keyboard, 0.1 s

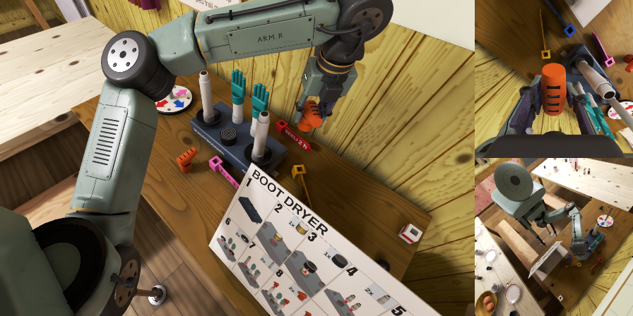R 180 382 388, 0 99 12, -100 0 -1, 38. Base. Camera 647, 1 82 57, 100 -2 0

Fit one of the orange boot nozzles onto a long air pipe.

> a12 r11 w2 e7 x11
